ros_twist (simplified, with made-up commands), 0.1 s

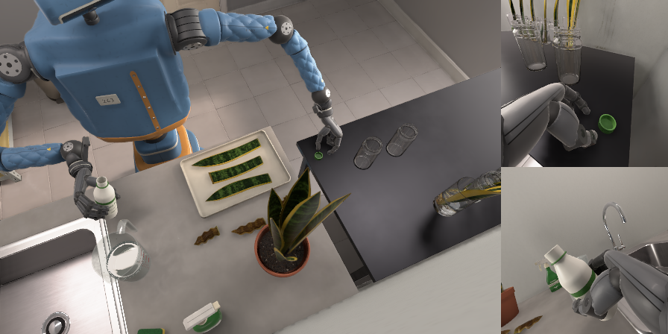R 456 -101 270, 62 71 -33, 78 -53 33, 37, tips 16 17 123, 26 69 125, 6 73 125, -15 76 121. L 328 686 12, 44 -45 -78, -63 -77 9, 20, tips 18 -19 123, 25 -67 124, 6 -43 72, -13 -40 64. Camera 893 224 1134, -45 11 -89, 27 96 -1

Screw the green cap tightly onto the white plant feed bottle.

right_twist: {linear: {x: 0.000, y: 0.004, z: 0.000}, angular: {x: 0.00, y: 0.00, z: 0.00}}
right_gripper: {position: 0.022}
right_thumb: {thumb_x: 0.000, thumb_y: 0.000, thumb_z: 0.000}
right_index: {index_x: 0.000, index_y: 0.000, index_z: 0.000}
right_middle: {middle_x: 0.000, middle_y: 0.000, middle_z: 0.000}
right_ring: {ring_x: 0.000, ring_y: 0.000, ring_z: 0.000}
left_twist: {linear: {x: -0.002, y: 0.000, z: 0.041}, angular: {x: 0.00, y: 0.00, z: 0.00}}
left_gripper: {position: 0.030}
left_thumb: {thumb_x: -0.010, thumb_y: 0.056, thumb_z: 0.000}
left_index: {index_x: -0.001, index_y: -0.075, index_z: -0.001}
left_middle: {middle_x: 0.000, middle_y: 0.000, middle_z: 0.000}
left_ring: {ring_x: 0.000, ring_y: 0.000, ring_z: 0.000}
